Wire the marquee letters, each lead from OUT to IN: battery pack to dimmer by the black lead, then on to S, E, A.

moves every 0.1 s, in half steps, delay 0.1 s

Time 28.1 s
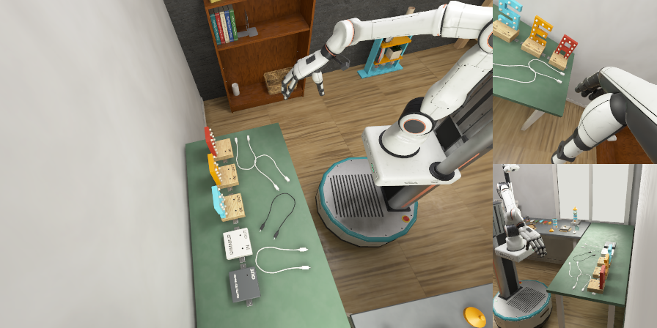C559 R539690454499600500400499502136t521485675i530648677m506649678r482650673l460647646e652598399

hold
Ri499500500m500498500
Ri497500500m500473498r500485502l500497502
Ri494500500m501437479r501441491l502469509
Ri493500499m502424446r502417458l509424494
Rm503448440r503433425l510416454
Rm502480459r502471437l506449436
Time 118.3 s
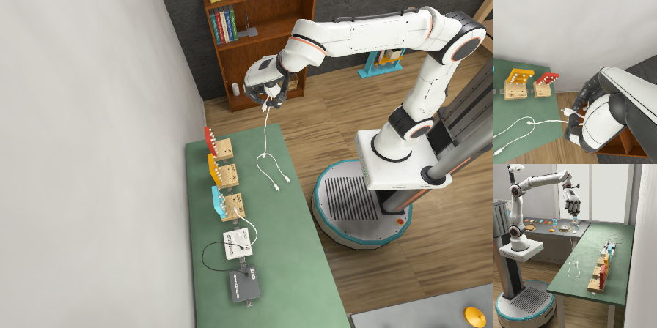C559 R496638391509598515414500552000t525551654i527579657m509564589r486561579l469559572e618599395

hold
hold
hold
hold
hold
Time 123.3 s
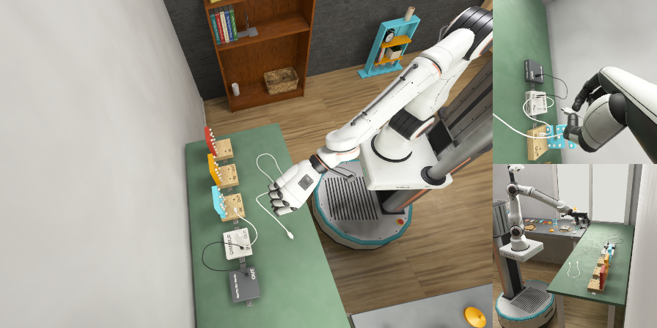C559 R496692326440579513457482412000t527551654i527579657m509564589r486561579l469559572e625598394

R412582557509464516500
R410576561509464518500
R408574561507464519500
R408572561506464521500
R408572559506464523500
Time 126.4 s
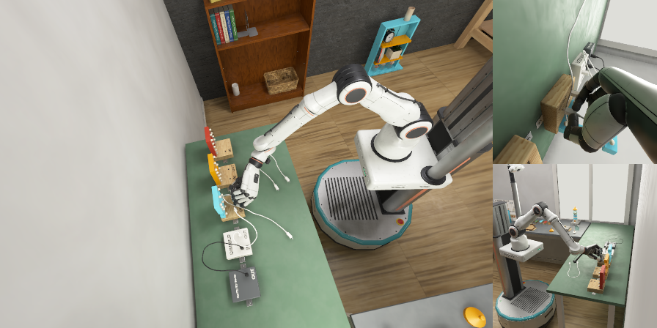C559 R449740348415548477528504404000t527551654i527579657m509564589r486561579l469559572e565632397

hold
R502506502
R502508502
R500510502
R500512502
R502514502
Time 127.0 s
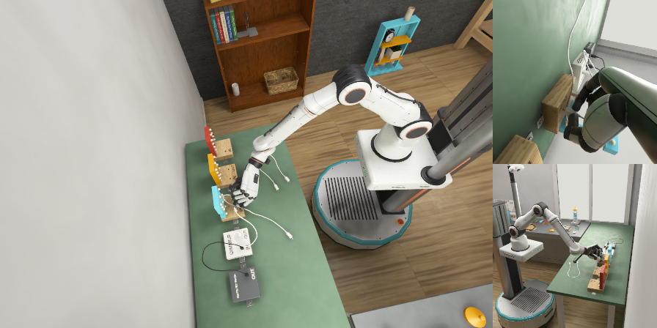C559 R448741348415548477528504404000t527551654i527579656m509564589r486561579l469559572e565632397

R502516502
R502518502
R502520502
R504522503t501522489
R504524503
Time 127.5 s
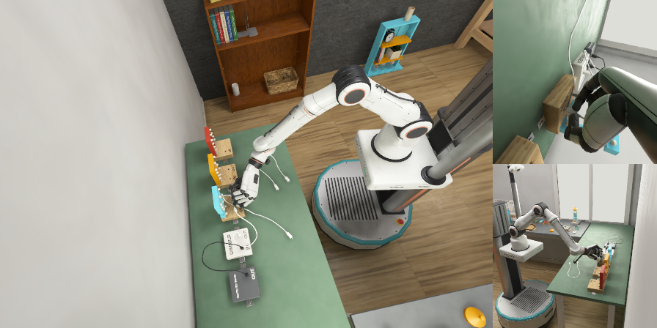C559 R448741348415547477528504404000t525551654i527579657m509564589r486561579l469559572e564633397

hold
R501518504
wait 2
R499518504502500500500
R497518504
R497518504502500500500
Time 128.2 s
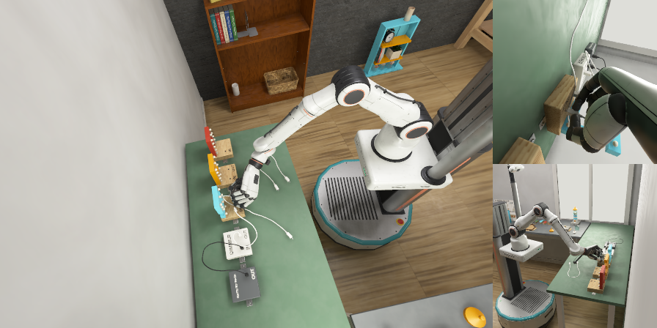C559 R448742348415547477528504404000t522552654i527580657m509564589r486561579l469559572e564633397

R495516503502500500500
hold
R497516504
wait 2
R499516504502500500500
R501516504
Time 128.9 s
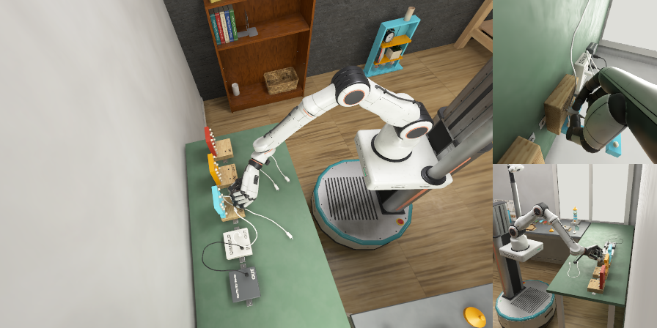C559 R448742348415547477528506404000t522552654i527580657m509564589r486561579l469559572e564633397

R503516505504500499500
hold
R506516503502500500500
R508518503502500500500
R507518505504500501500
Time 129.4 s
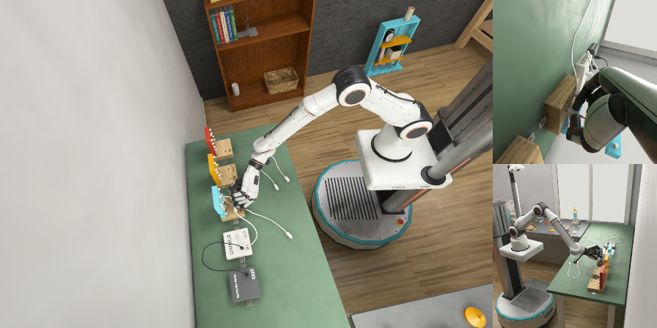C559 R448742348415547478528508404000t521552654i527580657m509564589r486561579l469559572e564633396

R507516505
hold
hold
hold
R503516507498500498500
R501516508496500497500
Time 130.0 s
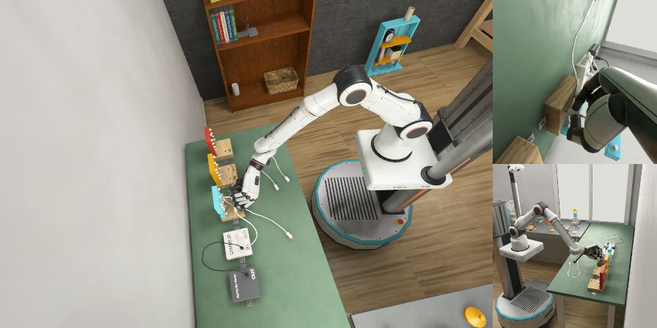C559 R449742348414547479528509405000t521552654i527580657m509564589r486561579l469559572e565632396

R501516508496502497500
R499518508494502497500
R499518508494500497500
R496518509494500497500
R496516509494500497500
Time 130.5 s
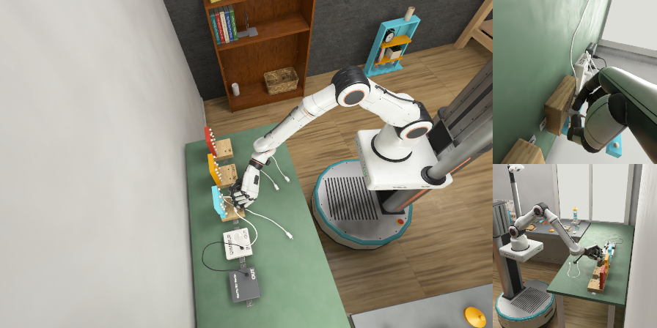C559 R448743348415548477528503404000t520552653i527580657m509564589r486561579l469559572e563634397

hold
R497516508498500500500
hold
hold
R499508506
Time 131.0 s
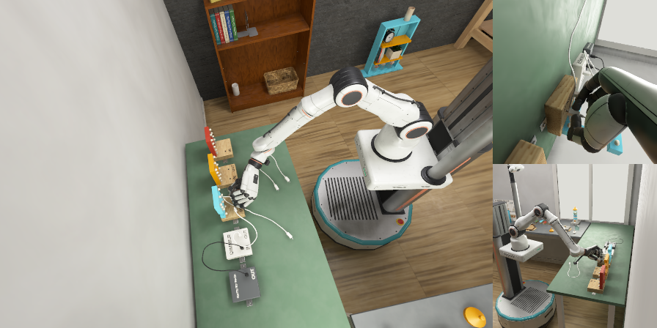C559 R448743348416548475529500404000t521552654i527580657m509564589r486561579l469559572e563635398

R499498506
R499490504
R500482502
R500476502
R502474502
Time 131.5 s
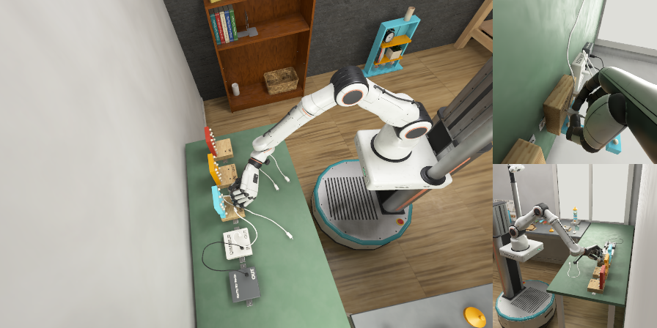C559 R448741348416548475528501404000t522552654i527579657m509564589r486561579l469559572e564633398

R502484500
hold
hold
hold
R504502501493500503500
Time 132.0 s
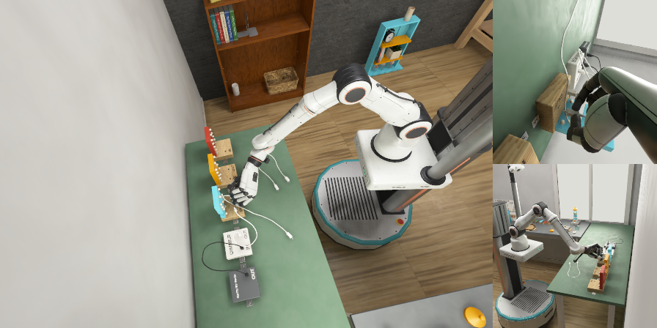C559 R448738348416547475529500404000t521552654i527579657m509564589r486561579l469559572e565632397

R506508501487502506500
R506512503487502506500
R503510505487500506500
R501510504491500504500
R500512502
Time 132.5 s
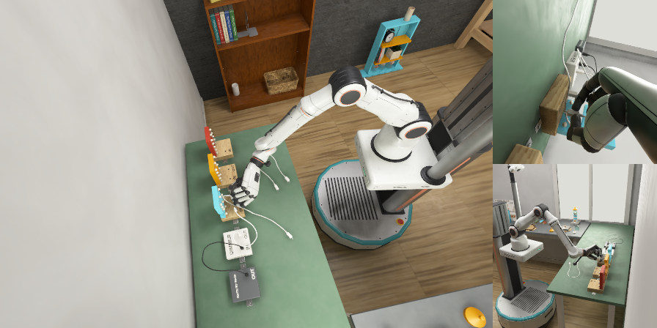C559 R449741348414542471528492404000t521552654i527579657m509564589r486561579l469559572e562636399

R500510498
R502512500
hold
hold
R501508504496500497500
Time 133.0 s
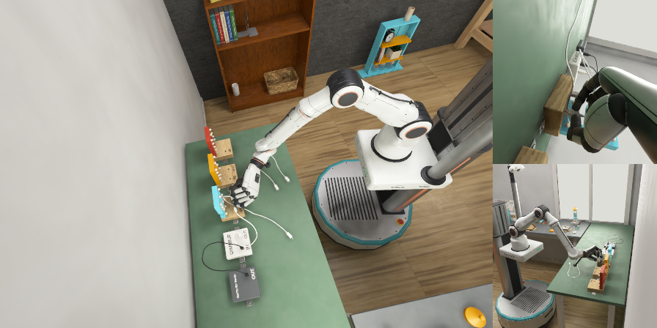C559 R448742348413541471528492404000t521552654i527579657m509564589r486561579l469559572e561637399

R501510506494500497500
R501512506494500499500
R501514506496500499500
R501516504
R501518504
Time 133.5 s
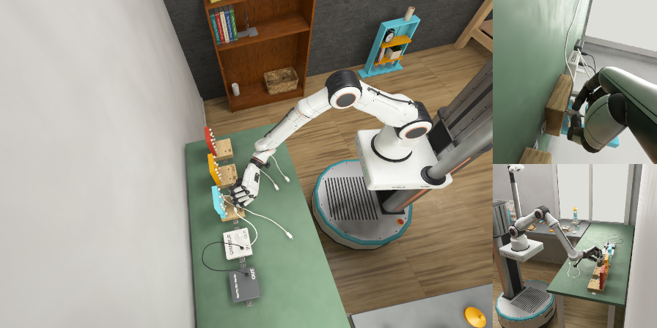C559 R448742348414541469528488405000t520553654i527580657m509564589r486561579l469559572e560639400

R501520504
R501522504
R503522505
R503524505
hold
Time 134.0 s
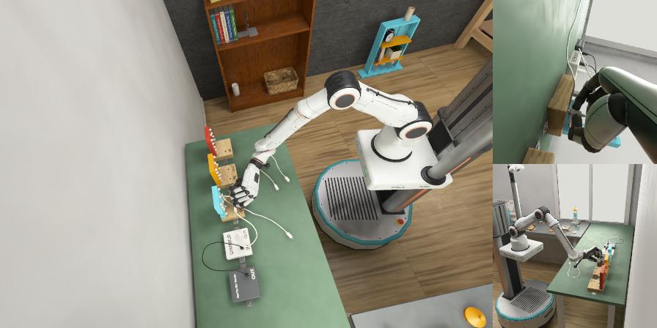C559 R448743348414540469528488405000t519554653i527580657m509564589r486561579l469559572e559640400

hold
hold
R502520502
R502520502502500500500
R500520502504500501500
R498518502
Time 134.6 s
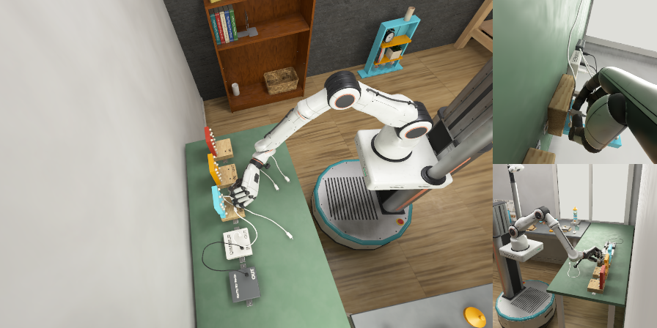C559 R448743348414540470528489405000t518554652i527580657m509564589r486561579l469559572e560639399

R498518502504500499500
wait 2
R501518504
R503518505
hold
R505518505498500500500
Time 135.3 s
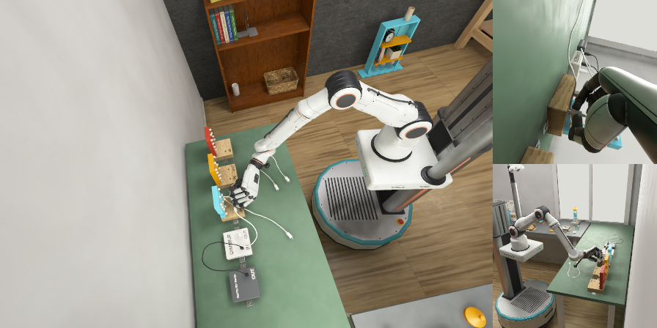C559 R448743348414541471528491404000t519554652i527579657m509564589r486561579l469559572e560639399

R507518505
hold
R509518506
hold
hold
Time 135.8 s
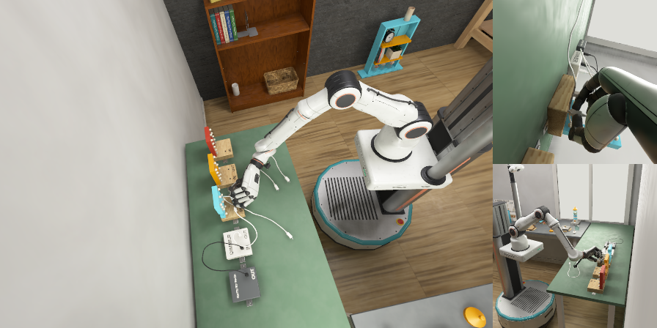C559 R448743348414541470528490405000t519554653i527580657m509564589r486561579l469559572e560639399

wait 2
R503518505498500498500
R501518504
R501518504496500497500
R499518504
hold
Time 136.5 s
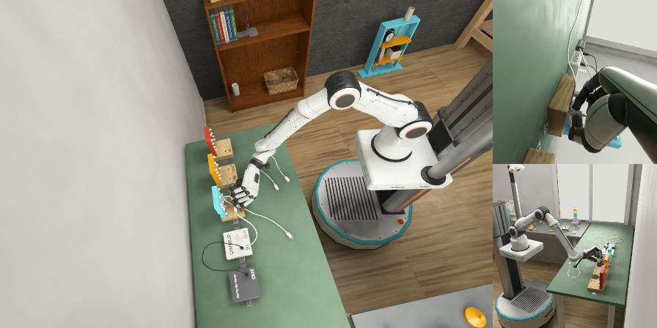C559 R448743348414541469528488405000t519554653i527580657m509564589r486561579l469559572e559640400

R499518504498502500500
hold
hold
R499508504
R502500502
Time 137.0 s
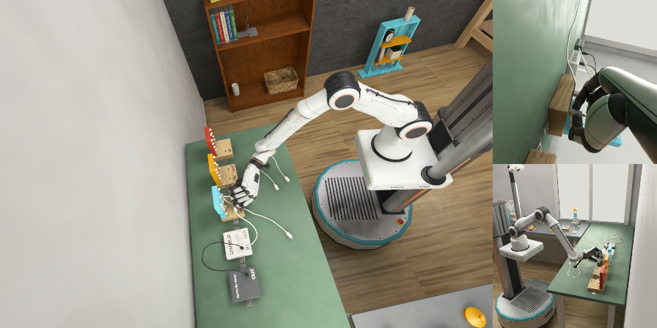C559 R448743348414541469528487405000t519554652i527580657m509564589r486561579l469559572e559640400

R502492502
R502484502
R502476500
R504474501
R504486501
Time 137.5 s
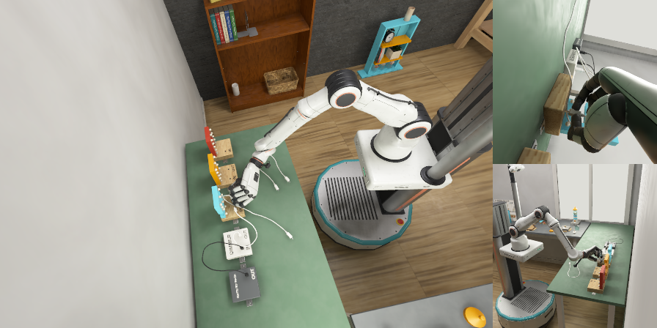C559 R448740348414541470527487405000t520553653i527579657m509564589r486561579l469559572e561637400

hold
hold
hold
R502494500
R502488500t506518491i503479487
R502482500
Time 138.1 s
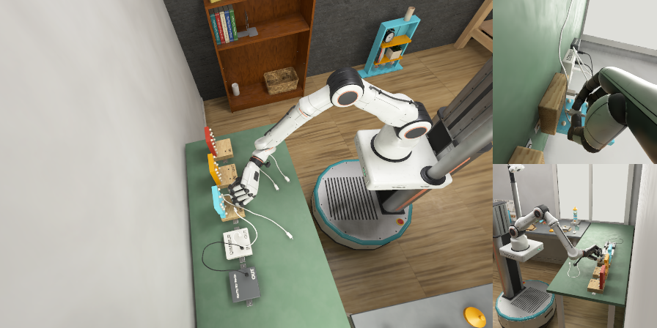C559 R448738348414541470527487405000t520553653i527579657m509564589r486561579l469559572e562636400

R504478501500498498500i503480488
R509476508500496490500
R516476515501496482500
R524480514501494474500t506517492
R530484512502492468500
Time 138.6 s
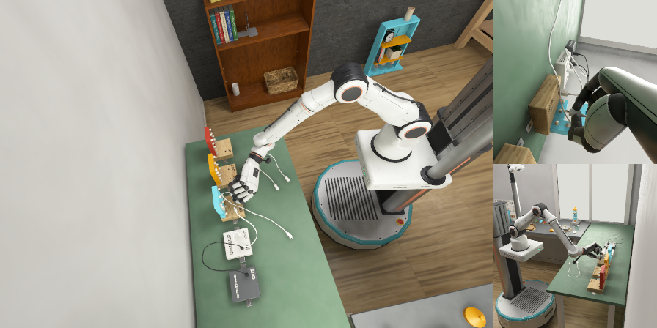C559 R451734350419549468529484405000t520553653i526579657m509564589r486561579l469559572e565631401

R533488508504490464500
R534490504507490463500
R538494501509492459500
R543496498512492455500
R552496493515490452500
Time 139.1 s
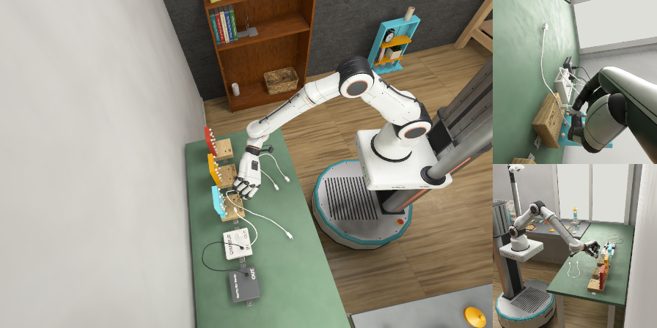C559 R462733351443575466530479407000t520553653i526579657m509564589r486561579l469559572e568628401

R558500492518490446500
R561502491521492443500
R561506489523492443500
R564510485522492445500
R564514483524494445500
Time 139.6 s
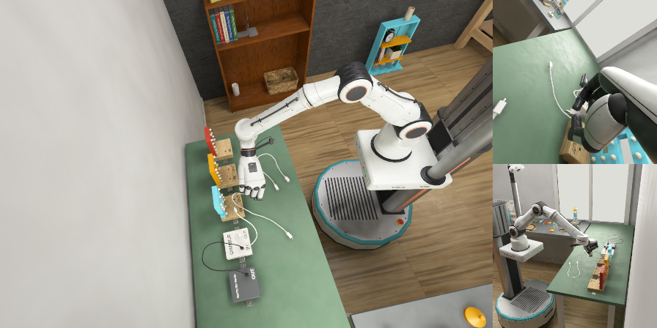C559 R480735349490597479527482405000t520553653i526579657m509564589r486561579l469559572e564633396

R564518483528494446500
R562524483530494446500
R558530484527496450500
R551534487526498458500
R540536491522500467500
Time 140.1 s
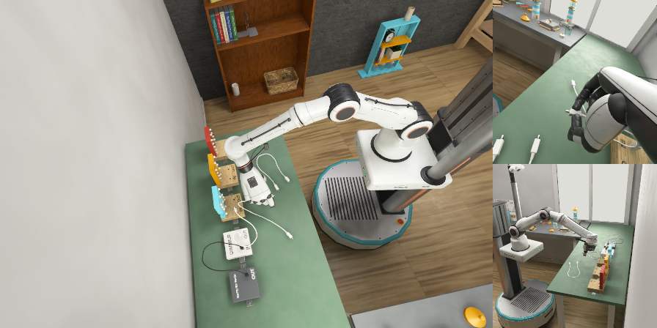C559 R498741346536593504525494403000t520553653i526579657m509564589r486561579l469559572e556648388

R527536495516500479500
R515534497506500489500
R506528499501500496500
R502518502t505517492i504481489
R500510502
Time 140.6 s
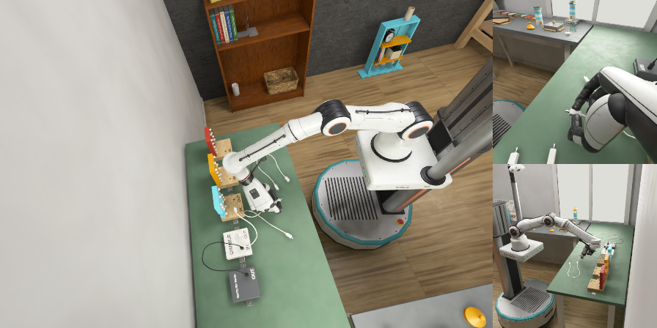C559 R503750345549586513525500403000t519553653i526579657m509564589r486561579l469559572e553657385

hold
R502500502
hold
hold
R502498500
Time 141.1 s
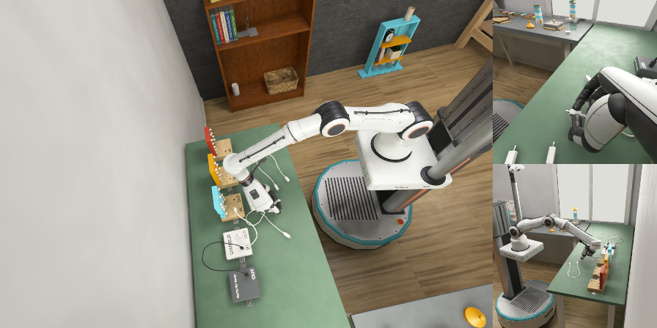C559 R503751345549586513525500403000t519553653i526579657m509564589r486561579l469559572e552657385

hold
R502502500
R502508502
R502510502
R502510502
R502510500
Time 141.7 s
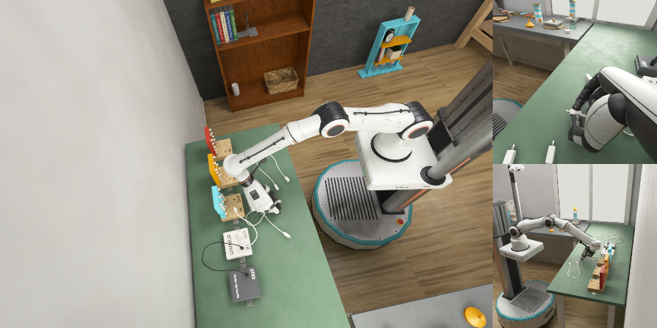C559 R503754345549586513524500403000t519553653i526579657m509564589r486561579l469559572e552659385

R502510500
R502508502
R502508502
R502510502
R502510502
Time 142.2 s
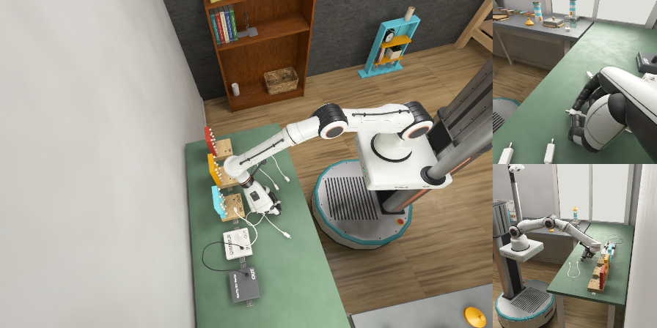C559 R503757345549586512525500403000t519553653i526579657m509564589r486561579l469559572e551661385

R502498502
hold
hold
Rt504516492
hold
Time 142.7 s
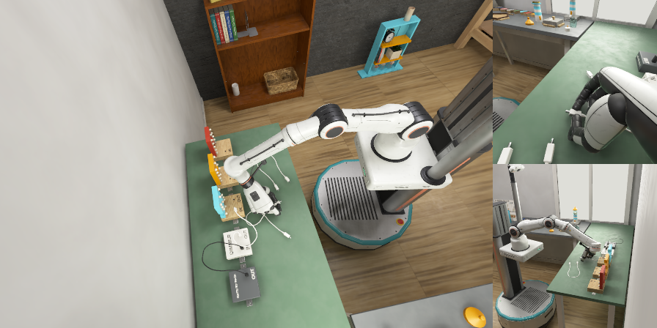C559 R503757345549586513525500403000t519553653i526579657m509564589r486561579l469559572e551660385

hold
Rt504515493i503483490
Rt502507497i502492496
Rt500499500i497500500
Ri493503501
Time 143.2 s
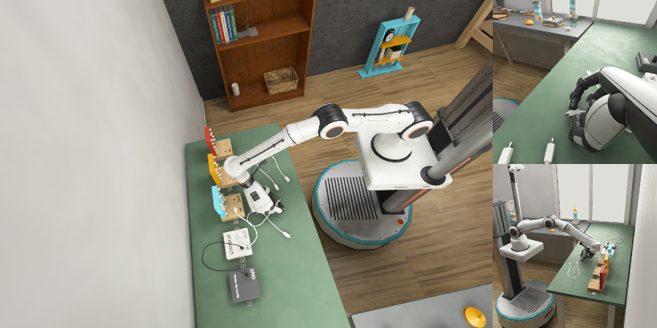C559 R503756345549587513525500403000t518552653i529579657m509564589r486561579l469559572e551660385

Rt501498500i498502500
Rt501498500i499502499
Rt500496500i499503499
Rt503489503i498511499m500498507r500498506l501498505
Rt505488503i498509499m500499508r500498505l500498504
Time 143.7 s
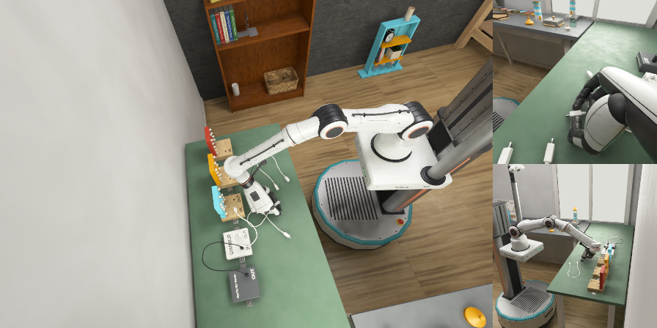C559 R503757345549586513525500403006t520547653i526586657m509563591r486560581l469558573e551660385

Rt506489503i499505500m499500508r500497510l501498508
Rt505493501m499500508r500499506l501499504
Rm500499507r500500505
Rt500502499m500499505r500500503l500500502
Rt498506499r500500503
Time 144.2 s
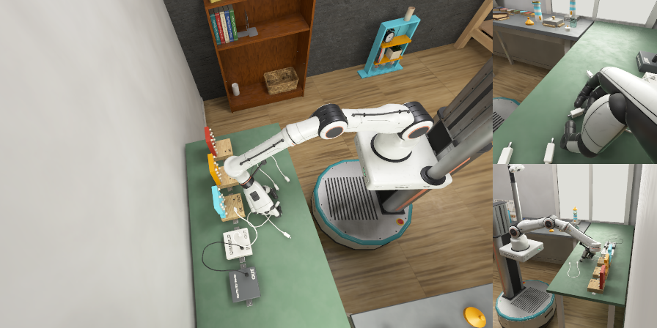C559 R503757345549586513525500403019t526536655i525591657m509562604r486558591l469556580e551661385

Rt498507500r500500503l500500502
Rt499504500m500500501r500499502l500500502
Rl501500502
hold
Rl501499501
Rl500499501
R502494500
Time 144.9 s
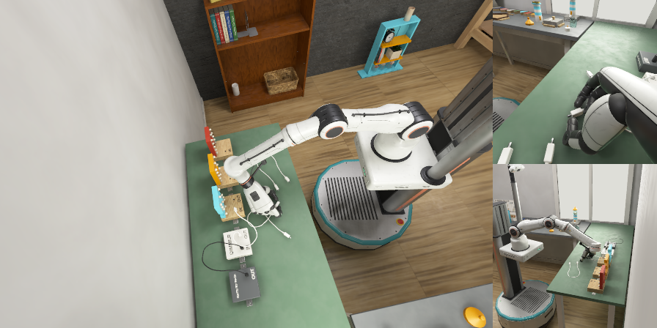C559 R503757345549586513525500403012t525543655i525591657m509561605r486557594l470555584e551660385

R502488500
R502484500
R502484502
R502484502
R502486502
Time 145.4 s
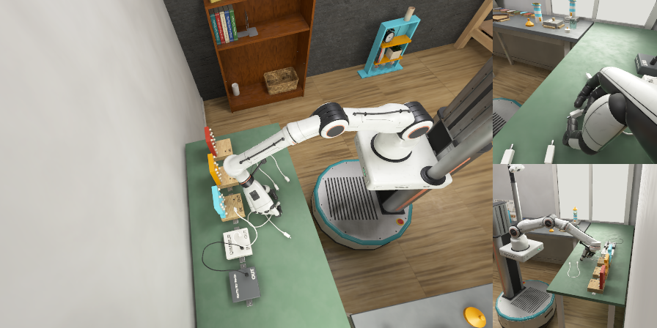C559 R503753345549586513525500403012t525543655i525591657m509561605r486557594l470555584e552659385

R500488502500496500500
R495492503500488500500
R491494503500484500500
R491496503500484500500
R491496503500484500500
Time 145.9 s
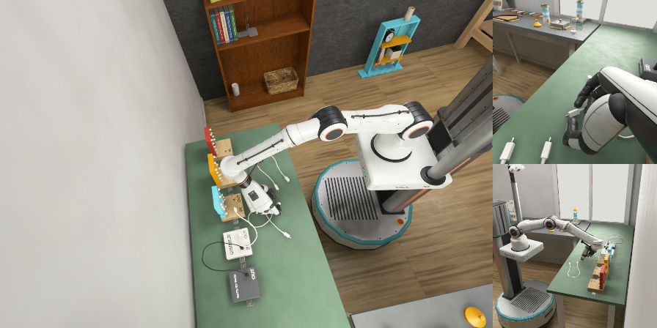C559 R501751346547587517534500406012t525543655i525591657m509561605r486557594l470555584e551664383

R491496503500484500500
R496498501500488500500
hold
hold
hold
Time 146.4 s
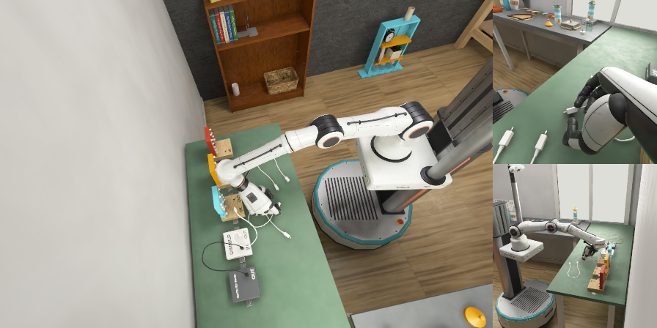C559 R499751346545587521542500409012t525543655i525591657m509561605r486557594l470555584e550670382

hold
R504498501498498500500
R507500497498494502500
R507502495497492504500
R507502495497490506500
R507502495497490504500
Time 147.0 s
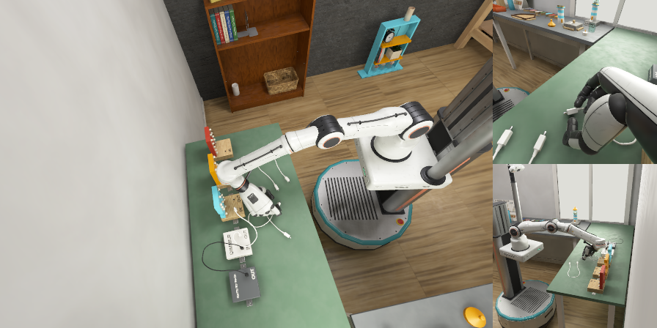C559 R500752345543588522546499411012t525543655i525591657m509561605r486557594l470555584e550669380

R509502494499492504500
R509502496499492504500
R509500496497490504500
R507502495497490504500
R507502495497492506500
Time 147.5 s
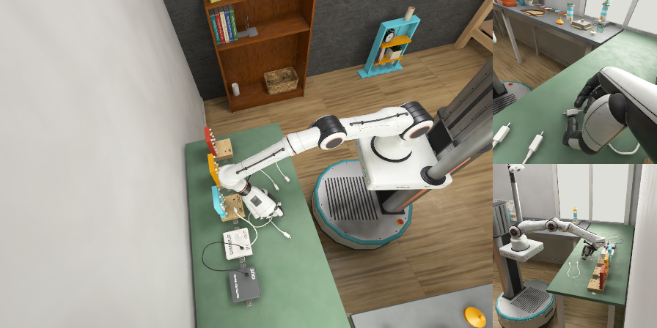C559 R501753343538590524554500416012t525543655i525591657m509561605r486557594l470555584e551668378

R507502495497494504500
R505504497
R504506499
R504506499
R504506499
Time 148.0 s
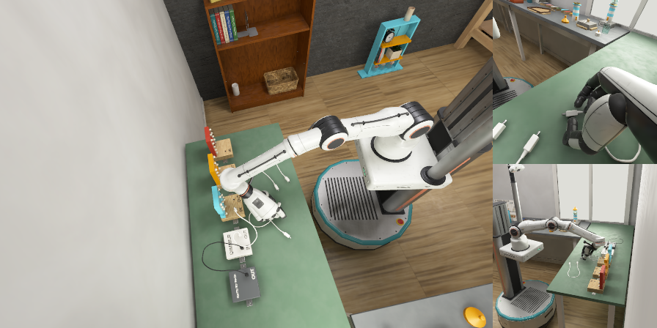C559 R502755342535590524557500418012t525543655i525591657m509561605r486557594l470555584e551667377

R502506500
R502506502
R502506502
R502506502
R502498502
